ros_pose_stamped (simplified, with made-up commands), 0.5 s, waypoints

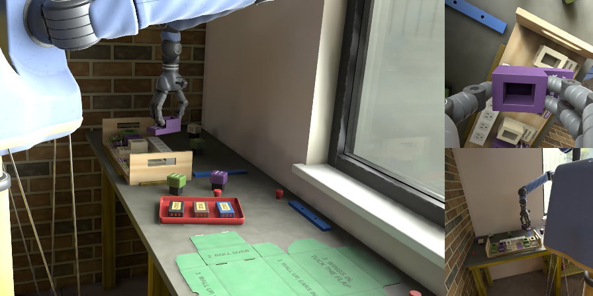R 610 -157 1076, 0 -1 -100, -97 24 0, 66, tips 0 -44 176, 15 44 178, -15 44 178. Base. Camera -875 -1302 1518, 82 50 -28, 53 -84 6
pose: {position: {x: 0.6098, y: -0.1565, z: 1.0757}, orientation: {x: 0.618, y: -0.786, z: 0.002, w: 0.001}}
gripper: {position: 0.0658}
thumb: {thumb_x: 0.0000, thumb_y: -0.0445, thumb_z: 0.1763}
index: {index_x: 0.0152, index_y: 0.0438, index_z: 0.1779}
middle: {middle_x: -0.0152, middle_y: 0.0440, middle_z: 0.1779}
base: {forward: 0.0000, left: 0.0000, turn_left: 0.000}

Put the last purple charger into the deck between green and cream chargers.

pose: {position: {x: 0.6140, y: -0.0503, z: 1.0469}, orientation: {x: 0.485, y: -0.874, z: -0.003, w: 0.000}}
gripper: {position: 0.0509}
thumb: {thumb_x: 0.0000, thumb_y: -0.0203, thumb_z: 0.1712}
index: {index_x: 0.0152, index_y: 0.0238, index_z: 0.1739}
middle: {middle_x: -0.0152, middle_y: 0.0240, middle_z: 0.1740}
